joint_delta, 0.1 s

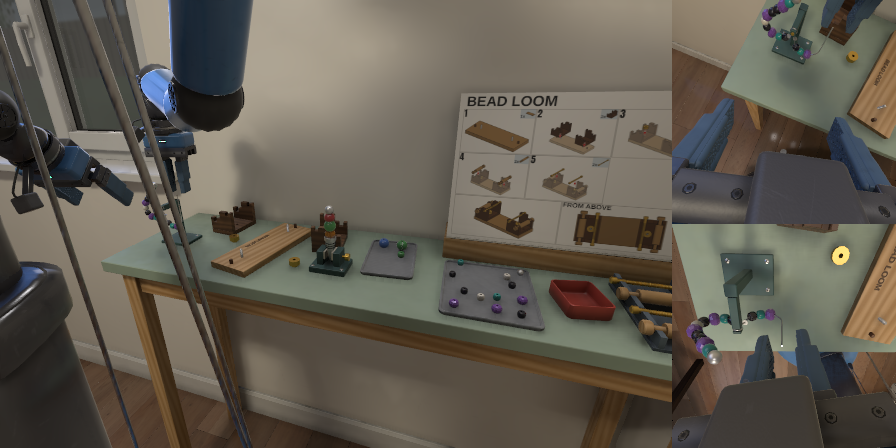R joints -29 25 75 0 -100 44, 521 34 979, 0 0 -100, -24 -97 0, 25. L joints -21 -33 130 -7 -54 11, 372 127 1007, 67 -15 -73, -22 -98 0, 94. Torso joints 831. Base. Camera -312 -246 1197, 92 -10 -37, -11 -99 -2

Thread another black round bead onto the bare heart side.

R530470575500454465496 L497500500497499503500
